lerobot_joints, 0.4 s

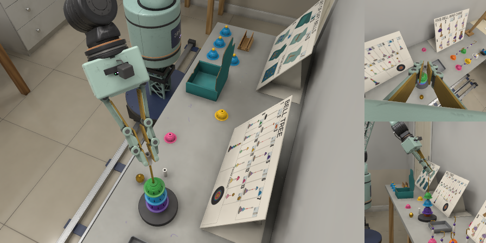R joints 71 35 91 47 28 110, 464 -903 351, 50 -39 -77, -62 -78 0, 13. Torso joints 94. Base. Camera 679 -1186 935, -24 55 -80, 92 39 -1
{"j1.pos": 70.9, "j2.pos": 34.7, "j3.pos": 90.9, "j4.pos": 46.9, "j5.pos": 27.8, "j6.pos": 110.4, "grip.pos": 7, "t1.pos": 93.7, "forward.pos": 0.0, "left.pos": 0.0, "turn_left.pos": 0.0}

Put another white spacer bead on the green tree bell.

{"j1.pos": 70.9, "j2.pos": 35.1, "j3.pos": 91.5, "j4.pos": 48.4, "j5.pos": 27.1, "j6.pos": 108.7, "grip.pos": 0, "t1.pos": 93.7, "forward.pos": 0.0, "left.pos": 0.0, "turn_left.pos": 0.0}
